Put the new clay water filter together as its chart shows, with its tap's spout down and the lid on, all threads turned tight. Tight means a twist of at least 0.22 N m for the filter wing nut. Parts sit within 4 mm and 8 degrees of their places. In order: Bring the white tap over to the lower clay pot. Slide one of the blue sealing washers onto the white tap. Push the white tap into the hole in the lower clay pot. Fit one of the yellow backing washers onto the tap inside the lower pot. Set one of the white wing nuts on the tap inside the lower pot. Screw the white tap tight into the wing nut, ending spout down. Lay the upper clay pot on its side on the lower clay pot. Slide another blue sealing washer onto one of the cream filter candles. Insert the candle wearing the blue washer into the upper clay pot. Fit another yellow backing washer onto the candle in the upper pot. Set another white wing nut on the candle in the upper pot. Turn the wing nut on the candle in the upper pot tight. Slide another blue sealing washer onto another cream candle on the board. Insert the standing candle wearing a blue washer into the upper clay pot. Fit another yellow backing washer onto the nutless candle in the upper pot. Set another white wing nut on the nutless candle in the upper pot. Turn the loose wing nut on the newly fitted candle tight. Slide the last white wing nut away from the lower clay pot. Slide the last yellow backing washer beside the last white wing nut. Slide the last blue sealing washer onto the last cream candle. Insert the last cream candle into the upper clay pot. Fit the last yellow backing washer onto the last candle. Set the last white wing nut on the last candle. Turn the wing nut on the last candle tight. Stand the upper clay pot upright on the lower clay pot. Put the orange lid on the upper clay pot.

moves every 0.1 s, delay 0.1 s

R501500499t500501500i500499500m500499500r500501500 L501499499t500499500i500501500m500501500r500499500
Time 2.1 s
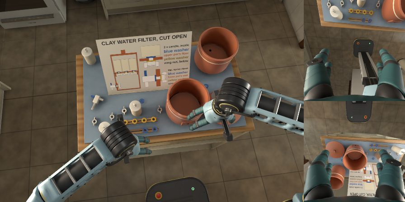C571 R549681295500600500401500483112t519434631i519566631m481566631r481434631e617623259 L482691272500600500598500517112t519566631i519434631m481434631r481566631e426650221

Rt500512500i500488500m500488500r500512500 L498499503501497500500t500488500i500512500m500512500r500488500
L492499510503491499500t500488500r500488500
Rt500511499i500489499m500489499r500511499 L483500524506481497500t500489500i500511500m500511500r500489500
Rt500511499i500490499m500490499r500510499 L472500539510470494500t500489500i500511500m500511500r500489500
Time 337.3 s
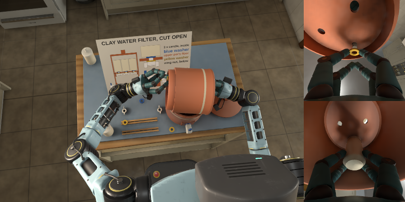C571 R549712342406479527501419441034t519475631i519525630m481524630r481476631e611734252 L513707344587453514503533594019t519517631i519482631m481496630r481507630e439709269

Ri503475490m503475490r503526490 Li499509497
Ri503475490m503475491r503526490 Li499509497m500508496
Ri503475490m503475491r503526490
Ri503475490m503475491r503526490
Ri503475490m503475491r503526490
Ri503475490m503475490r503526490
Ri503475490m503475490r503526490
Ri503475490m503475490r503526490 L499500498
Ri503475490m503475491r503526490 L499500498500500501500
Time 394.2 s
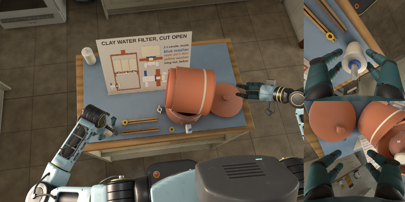C571 R601729340439567542421448468058t519463631i519537631m481537632r481463631e651711244 L448756304500600500444500417051t518533632i519466631m481466631r481534631e418694234

Lt500494500i500505500m500505500r500495500
Lt500494500i500505500m500505500r500495500
Lt500494500i500505500m500506500r500495500
Lt500499500i500505500m500506500r500495500
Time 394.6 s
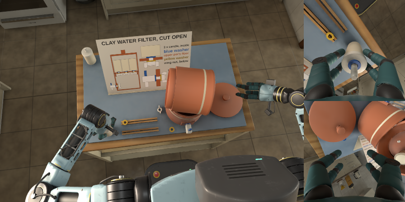C571 R601729340439567542421448468058t519463631i519537631m481537632r481463631e651711244 L448756304500600500444500417039t518527632i519472631m481472631r481529631e418694234

Lt500500499i500501500m500501500r500498500
Lt500488496i500514496m500515496r500486496
Lt500479493i500526491m500527490r500473490
Lt500480493i500527490m500528489r500473490
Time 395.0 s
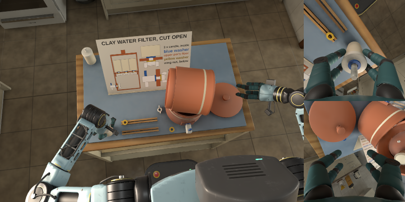C571 R601729340439567542421448468058t519463631i519537631m481537632r481463631e651711244 L448756304500600500444500417035t518525631i519474631m481473632r481526631e418694234

R500499498 Lm500528489r500475491
R498494496503496503500 L500494499500501499500r500476491
R494487493506492506500 L502487499
R488476487513484512500 L507474500500506496500
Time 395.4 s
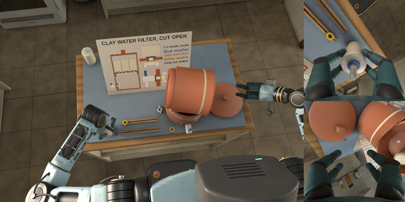C571 R601729340438567542421448467058t519463631i519537631m481537632r481463631e651711244 L448756304500600500444500417032t519523630i519474631m481474631r481524631e418694234

R483465482520478517500 L514461501501511493500
R479456478526474522500 L524448502502520487500t500482494i500528489m500530488r500474490
R476451476530473526500 L532440504504527482500t500479492i500532486m500533485r500471487
R474449475533474528500 L539436505506533478500t499477491i500535484m500536483r500468485
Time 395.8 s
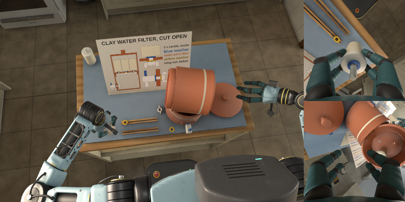C571 R596719335421549538439445443058t519463631i519537631m481537632r481463631e647715241 L452746305506600501436505423032t519523630i519475631m481474631r481524631e417690235

R473448474536475530500 L542434505508535476500t499476491i500536483m500537482r500466484e503506514
R472447474537478531500 L544434505510536475500t499476490
R472447474538481532500 L544433505513536474500
R473449475536485533500 L545434505516535474500
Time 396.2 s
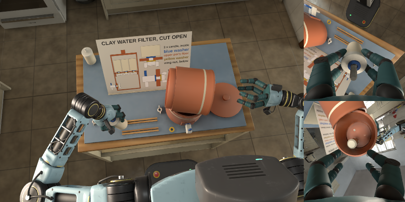C571 R587702327403510524474460412058t519463631i519537631m481537632r481463631e636724242 L465726306531595501417527451032t519523630i519475631m481475631r481524631e417690238

R475453476534488532500 L545434505518534474500
R479462480527491527500e460516511 L546434505520532475500
R485472485520494520500 L546434505522531475500
R491483491512497512500 L547435505525529474500
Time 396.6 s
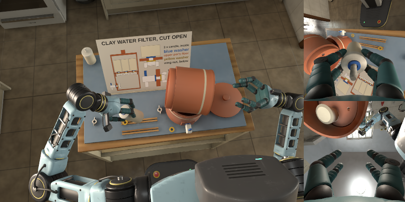C571 R578686319405471506496491401058t519463631i519537631m481537632r481463631e621731246 L480705308556583501417555491032t519523630i519475631m481475631r481523631e420695247

L549438505527527474500
L555449505529525474500
L561461506530524474500
R501500499500500501500 L569477508531521474500
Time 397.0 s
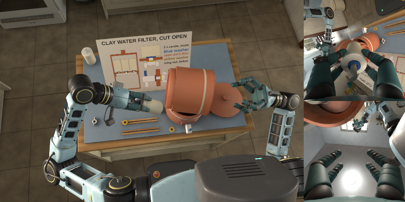C571 R576682317408461500499501400058t519463631i519537631m481537632r481463631e617732247 L495685310576565501438572532032t519523630i519475631m481475631r481523631e426700259

R501500499 L575489509533519474500
L579496509534516475500
L580499508535514475500
L577500507535511475500
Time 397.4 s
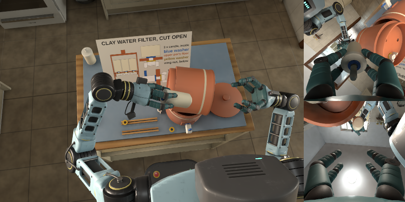C571 R576682317408460500499501400058t519463631i519537631m481537632r481463631e616733247 L518679314591541500469567567032t519523630i519475631m481475631r481524631e440711268

L572500507533508477500
L558500505527505481500
L541500504520502486500
L523500501
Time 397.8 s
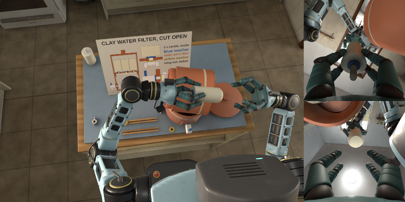C571 R576682317408460500499501400058t519463631i519537631m481537632r481463631e616733247 L542679316599517499493544590032t519523630i519475631m481475631r481523631e456721269

L510500500506500496500
hold
hold
L500499499
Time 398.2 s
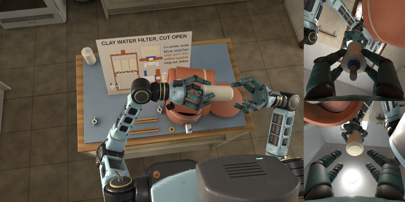C571 R576682317408460500499501400058t519463631i519537631m481537632r481463631e616733247 L548679317599510500497535594032t519523630i519475631m481475631r481523631e461723269

Lt499477491i501536482m501537481r501466483
Li501536482m501537481r501466483
Li501536482m501537481r501466483
Li501536483m501536482r501466484
L500499498i501536483m501536482r501466484
Li501536483m501537482r501466484
Li501536482m501537482r501466483
Li501536483m501537482r501466484
Li501536483m501537482r501466484
Li501536483m501537482r501466484
R498499499 Li501536483m501537482r502466484
R496500498500499501500 Li502536483m502537482r502466484
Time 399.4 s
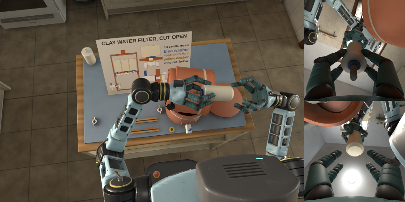C571 R576682317408460500499501400058t519463631i519537631m481537632r481463631e616733247 L548679317599510500497535594031t519523630i519475631m481475631r481524631e461723269

R491500498 Li502536483m502537482r502466484
R486500498499499502500 Li502536483m502537482r502466484
R481499498 Li502536482m502537481r502466483
R478498498500499501500 Li502536482m502537481r502466483
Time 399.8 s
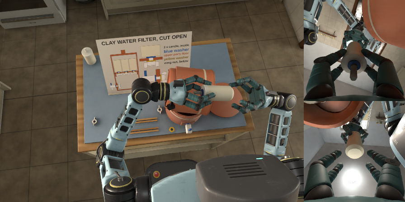C571 R573682317409459500500500400058t519463631i519537631m481537632r481463631e615733247 L548679317599510500497535594031t519523630i519475631m481475631r481524631e461723269

R478497498 Li502536483m502537482r502466484
R481497498 Li502536483m502537482r502466484
R487498498 Li502536482m502537481r502466483
R493499498 Li502536482m502537481r502466483
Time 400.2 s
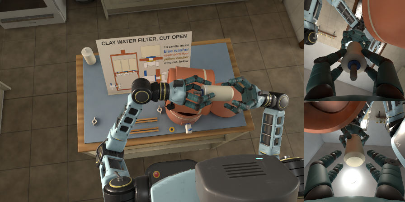C571 R567681317409458499501500400058t519463631i519537631m481537632r481463631e612734247 L548679317599510500497535594031t519523630i519475631m481475631r481524631e461723269

Li502536482m502537481r502466483
Lt499477492i502536483m502537482r502466484
Li502536483m502537482r502466484
Li502536482m502537481r502466483
Rt500505500i500495500m500495500r500505500 Li502536482m502537481r502466483
Li502536482m502537481r502466483
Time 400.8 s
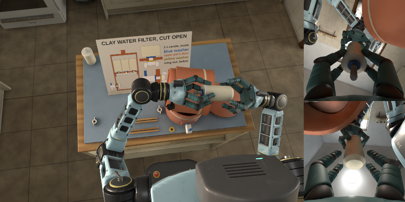C571 R566681317409458499501500400058t519463631i519537631m481537632r481463631e612734247 L548679317599510500497535594032t519523631i519475631m481475631r481524631e461723269

Rt500505500i500495500r500505500 Li502536482m502536481r502466483
Rt500505500i500495500m500495500r500505500 Li502535482m502536481r502466483
Rt500505500i500495500m500495500r500505500 Li502535482m502536481r502466483
Rt500505500i500495500m500494500r500505500 Li502535483m502536482r502466484
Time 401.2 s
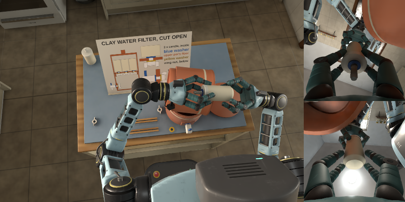C571 R566681317409458499501500400045t519470631i519531631m481531632r481469631e612734247 L548679317599510500497535594032t519523631i519476630m481475631r481524631e461723269

Rt500505500i500495500m500494500r500505500 Li502535483m502536482r502466483
Rt499500500i500495500m500494500r500505500 Li502535483m502536482r502466483
Rt500499500i500500499m500499500r500505500 Li502535483m502536482r502466483
Rt500506498i500492498m500491497r500508498 Li502535483m502536482r502466483
Rt500516495i500478493m500478492r500521493 Li502535483m502536482r502466483
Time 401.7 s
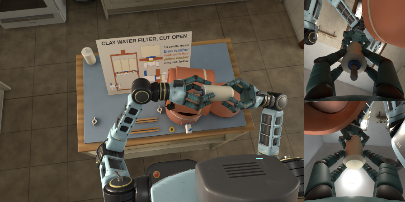C571 R566681317409458499501500400041t518472631i519528631m481527632r481474632e612734247 L548679317599510500497535594032t519523631i519476630m481475631r481524631e461723269

Rt500520494i500472490m500472489r500527490 Li502535483m502536482r502466484
Li502535482m502536481r502466483
Rt500517495 L499499499i502535483m502536482r503466483
Li503535483m503536482r503466483
Li503535483m503536482r503466483
Rt499519494i500470489m500470488r500528488 Li503535483m503536482r503466483
Rt499522492i500467486m500467485r500531485 Li503535483m503536482r503466483
Rt499524491i500464483m500464482r500535483 Li503535483m503536482r503466483
Rt500518495i500473490m500472489r500526490 Lt499488497i502519494m502520494r502481494
Rt500520493i500469487m500469486r500529487 Lt500501500i500500501m500501500r500500499
Rt500523492i500466485m500466484r500533485 Lt500502500i500498500m500498500r500502500
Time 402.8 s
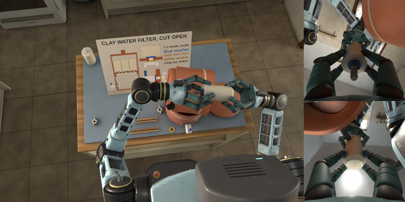C571 R566681317409459499501500400035t519475630i519526631m481524631r481476631e612734247 L548679317599510500497535594033t519524631i519475631m481475631r481524631e461723269

Rt499524491i500464483m500464482r500534483 Lt500504500i500496500m500496500r500504500
Rt499518494i500472489m500472488r500527489 Lt500509500i500492500m500492500r500508500
Rt499516495i500474490m500474490r500524490 Lt499510500i500491500m500491500r500509500
Lt499506500i500494500m500495500r500506500
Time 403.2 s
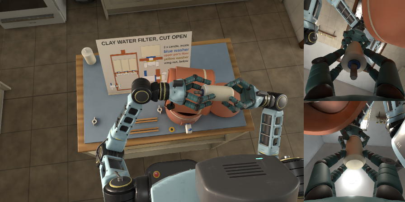C571 R566681317409458499501500400035t519475630i519526631m481524631r481476631e612734247 L548679317599510500497535594046t519531631i519469631m481469631r481530631e461723269

Li500499500m500499500r500502500
L496499498t500499500
L489498498
L478497498
L467496498
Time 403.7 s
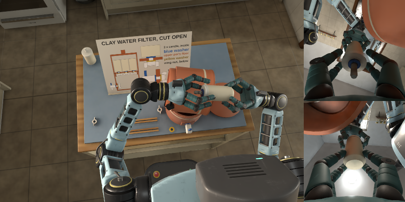C571 R566681317409458499501500400035t519475630i519526631m481524631r481476631e612734247 L547679317599510500496535594052t519534631i519466631m481466631r481534631e460723268

L463496498
L466496498
L476497498
L486498499
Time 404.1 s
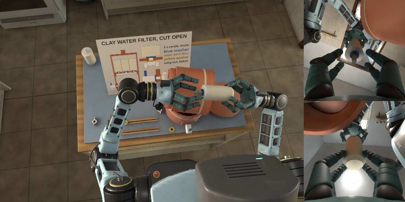C571 R566681317409459499501500400035t519475630i519526631m481524631r481476631e612734247 L536678317599510500496535594052t519534631i519466631m481466631r481534631e455723265

hold
L499499499
hold
hold
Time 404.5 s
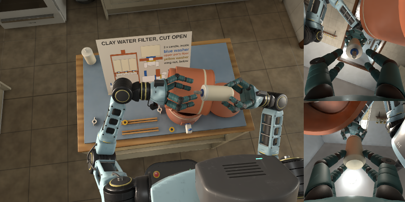C571 R566681317409459499501500400035t519475630i519526631m481524631r481476631e612734247 L533677317599510500497535594052t519534631i519466631m481466631r481534631e454722265

R501500499495498500500 L491498498500500502500t500495500i500505500m500505500r500490500
R502502499488494500500 L481497499501500505500
R505504499477489499500e518496499 L463498499502500510500t500495500i500505500m500505500r500495500
R507506499468484498500 L450502499504500515500t500495500i500505500m500506500r500496500
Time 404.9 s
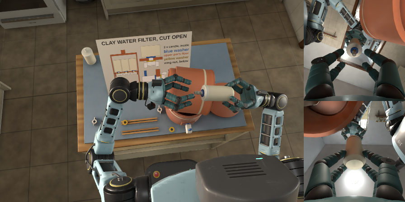C571 R566682317409459499505493400035t519475630i519526631m481524631r481476631e612733247 L530677317599513500495534594044t519530631i519470631m481469631r481527631e452721265

R510508499460481496500t499519494i501470488m501471488r501528488 L443514498505501519500t500495500i500505500m500506500
R511509499456479496500t499521493i501467486m501467485r501532486 L444528497505501521500t500497499i500505499m500506499r500494499
R512509499453479496500t499523491i501464483m501464482r501535483e534487499 L448544497505502522500t500490498i500516496m500515496r500484496
R512510500452479496500e535485499 L452555496505502522500t500499500i500502500m500501500r500501500
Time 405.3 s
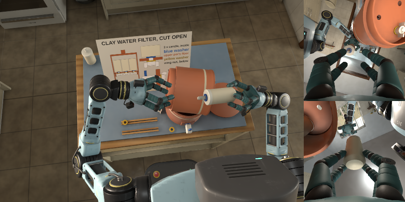C571 R569684317408461497523452416035t519475630i519526631m481524631r481476631e621731246 L512682317595532501489528595033t519524631i519475631m481476631r481522631e443716263

R512510500452479495500t499523492m501464483 L454562497505502523500i500498501r500505501
R512510500452479495500 L455564496504502523500t500504501
R512509500452479495500 L456565497504503524500
R512509499451480495500 L456565496504503524500
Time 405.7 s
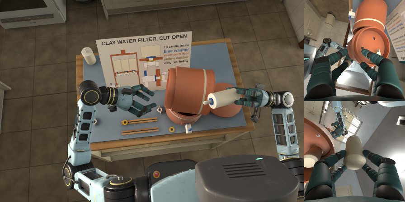C571 R573688317407464496534415459034t519475630i519526631m481524631r481476631e632726246 L497702316585553502485520597031t519524631i519477631m481477631r481523631e435714254

R512510499451480495500e522485501 L456566496504503524500
R512510499451481494500e515490501 L456566496504503524500
R512510499451481494500e511492502 L455566496504503523500
R511509500451482493500e507495502 L456566496503504524500
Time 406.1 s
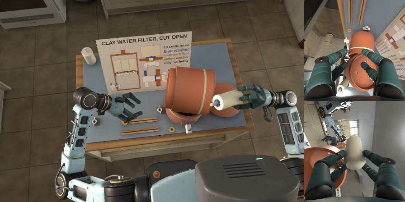C571 R577691317406467494532407517034t519475630i519526631m481524631r481476631e640721246 L483723316569572502485512598032t519524631i519476631m481476631r481524631e431712245

R511509500451482493500e506495502 L462566497503504524500
R512509500451482493500e506495503 L471567497503504524500
R512510499450482493500e505496502 L485567498503504523500
R512510499450483493500e502498502 L499564499503504521500
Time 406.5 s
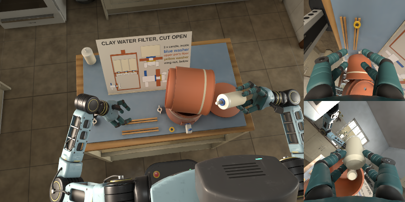C571 R581695318405470492516429568034t519475630i519526631m481524631r481476631e642719246 L471745315549587502487505599032t519524631i519476631m481476631r481524631e428710240

R512510499450484493500e503497502 L507553499502503517500
R512510500450484492500e503498503 L510539499502502513500
R511510500450484492500e505496503 L507522499
R510510499450485491500e505496503
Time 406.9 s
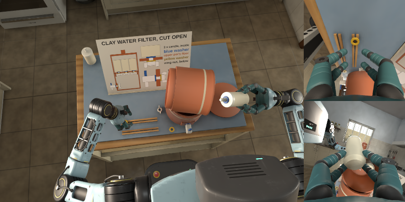C571 R585698318404473490497476597034t519475630i519526631m481524631r481476631e643718247 L472762315533594503490501599032t519524631i519476631m481476631r481524631e431712240

R509511499450485491500e507494503
R508512499450486491500e507494503
R508512498450486491500e508493503
R507513498450487491500e507493503
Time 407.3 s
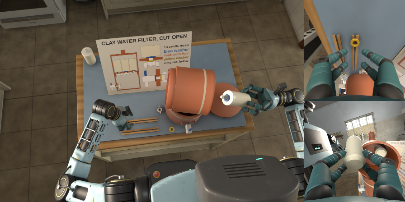C571 R588702318404476488481532593034t519475630i519526631m481524631r481476631e645717248 L473763315531595503490500599032t519524631i519476631m481476631r481524631e431713241

R507513498450487490500e507492503
R507513498449487490500e506493504
R506513498449488490500e507493504 L500500499
R506513499449488490500e506494504
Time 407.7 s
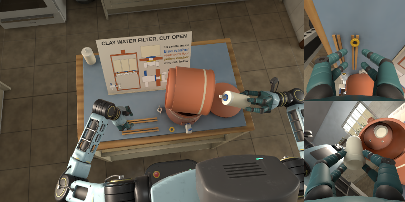C571 R590707317403479486475578557034t519475630i519526631m481524631r481476631e648714248 L473763315531595503490500599032t519524631i519476631m481476631r481524631e431713241

R506513499450489489500e509491505
R506513499450489489500e506493505
R505513499452490489500e507492505
R501512499455491490500e504495505
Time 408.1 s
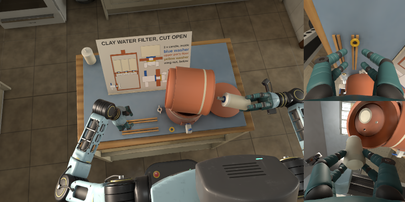C571 R592711317403483485482598503034t519475630i519526631m481524631r481476631e650712250 L473763315531595503490500599032t519524631i519476631m481476631r481524631e431713241

R491509500463493492500e499501505
R480505501474495494500e495505506
R467502503485497496500
R459500503
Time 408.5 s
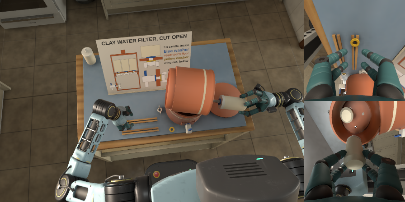C571 R589714318403485484491593464034t519475630i519526631m481524631r481476631e650711251 L473763315531595503490500599032t519524631i519476631m481476631r481524631e431713241

R455498504
R457498504500500500500
R465498503
R475498502
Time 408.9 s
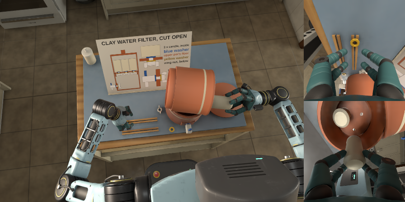C571 R575714320403485483493591460034t519475630i519526631m481524631r481476631e647715254 L473763315531595503490500599032t519524631i519476631m481476631r481524631e431713241

R485498500
hold
Rt499517496i501472489m501472489r501527489
R500499499t499515496i501474490m501474490r501525490
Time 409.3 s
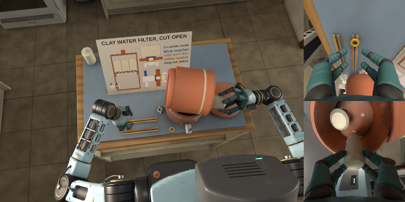C571 R570714320403485483493591460034t519475630i519526631m481524631r481476631e645717256 L473763315531595503490500599032t519524631i519476631m481476631r481524631e431713241

Ri501474490m501474490r501525490
Ri501474490m501474490r501525490
hold
L500500499
R498499499 L500504499
R495499500500501500500 L500509500
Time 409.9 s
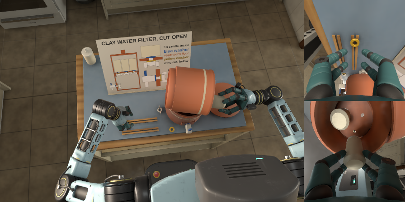C571 R570714320403485483493591460035t519475630i519526631m481524631r481476631e645717256 L473763315531595503490500599032t519524631i519476631m481476631r481524631e431713241

R490499501500501499500 L500516500
R486499502501502499500 L499521500500500501500
R481499502 L499520499
R478499502501501499500 L499516499
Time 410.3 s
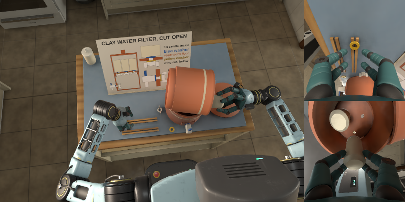C571 R568714321402486484493592460035t519475630i519526631m481524631r481476631e644717256 L472768315531595503490500599032t519524631i519476631m481476631r481524631e432714241

R475499502
R475499502t500519494i501470488m501470488r501528488
R479498502t500521493i501467485m501467485r501532485 L500501499500500500500
R484498501t499523492i501464483m501464483r501535483
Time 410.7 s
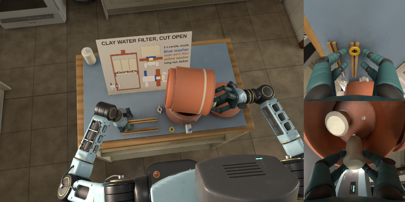C571 R560714322402487485494592461035t519475630i519526631m481524631r481476631e641719259 L472772315531595503490500599032t519524631i519476631m481476631r481524631e433715241

R491499500i501464483m501464483r501535483
Rt499517495i501472489m501472489r501527489
R499499499t499515496i501474490m501474490r501525490
Ri501474490m501474490r501525490
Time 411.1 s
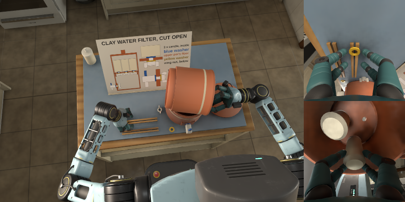C571 R556714322402487485494592461035t519475630i519526631m481524631r481476631e640720260 L472772315531595503490500599032t519524631i519476631m481476631r481524631e433715241

Ri501474490m501474490r501525490
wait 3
R501499499
hold
hold
R499499499
R497499499
R495499499
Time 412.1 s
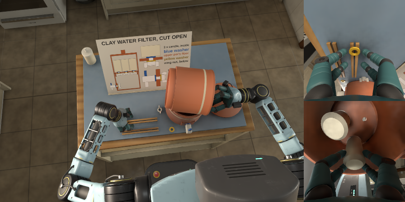C571 R556714323402487485494592461035t519475631i519526631m481524631r481476631e640720260 L472772315531595503490500599032t519524631i519476631m481476631r481524631e433715241

R493499500
R492499500
R492499500
R493499500
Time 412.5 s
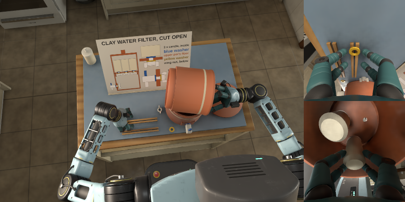C571 R554714323402487485494592461035t519475631i519526631m481524631r481476631e639721261 L472772315531595503490500599032t519524631i519476631m481476631r481524631e433715241

R493499500
R493499500
R493499500
R493499499
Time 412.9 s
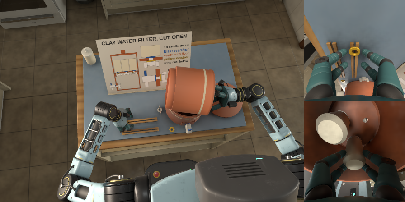C571 R551714323402487485494592461035t519475631i519526631m481524631r481476631e637721262 L472772315531595503490500599032t519524631i519476631m481476631r481524631e433715241

R493499499
R493499499
R494499500
R495499500
